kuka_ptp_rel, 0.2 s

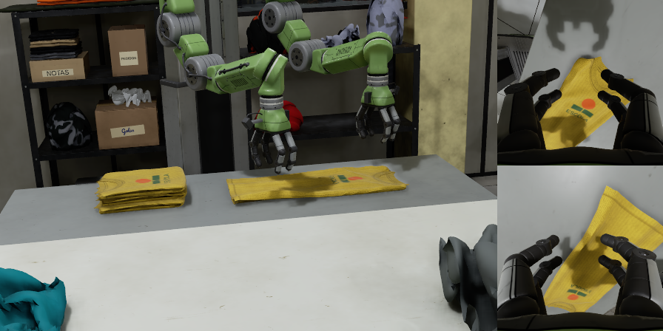R joints 0 -1 37 69 131 133 -51, 510 -199 110, -1 0 -100, -100 -2 1, 59, tips 18 -37 147, 18 37 146, -18 37 146, -18 -37 146. L joints -1 -3 38 70 131 133 -46, 505 190 110, 0 0 -100, 100 3 0, 58, tips 19 37 147, 18 -37 146, -18 -37 146, -18 37 146. Torso joints 775. Base. Camera 1854 -1241 628, -78 56 -29, 59 80 -5

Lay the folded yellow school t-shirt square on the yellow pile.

R: PTP_REL {A1 -1.69, A2 0.86, A3 -0.40, A4 -0.88, A5 0.35, A6 -0.58, A7 -1.04}
R: GRIP(60.4)
L: PTP_REL {A1 -2.56, A2 -1.19, A3 -0.23, A4 1.75, A5 -0.54, A6 0.79, A7 5.17}
L: GRIP(59.9)
